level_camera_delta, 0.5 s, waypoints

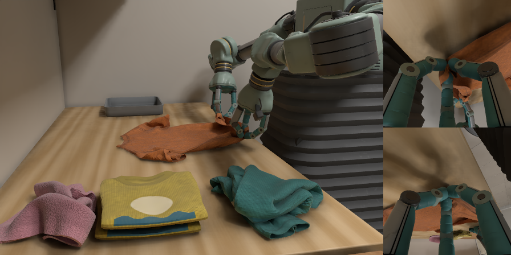R 100 255 1167, -4 92 -39, 58 -29 -76, 0, tips 0 -5 143, 7 2 145, -7 2 144. L 143 252 940, -18 92 35, -89 -1 -45, 2, tips 0 10 144, 7 -5 143, -8 -4 143. Base. Camera 289, 0 24 97, 100 0 0

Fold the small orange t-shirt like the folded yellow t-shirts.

R507508500494500501524t500518487i472486476m528486477 L508509499505502504515t500480487i475515479m526514479 B500500500
